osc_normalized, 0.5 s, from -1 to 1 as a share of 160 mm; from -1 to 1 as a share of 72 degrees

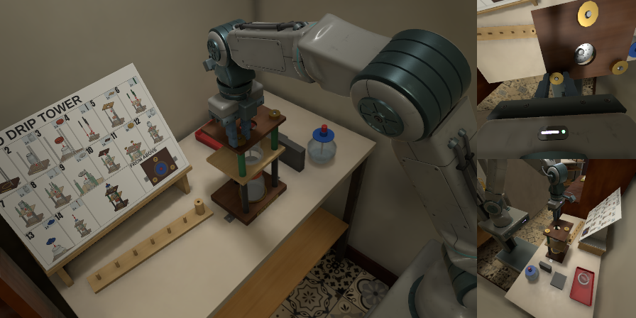R 564 63 288, 0 1 -100, -5 -100 -1, 26. Camera 88 473 844, 54 -46 -70, -69 -72 -7

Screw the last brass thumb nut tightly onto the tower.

[-0.001, 0.002, 0.000, 0.001, 0.001, -0.004, 0.32]
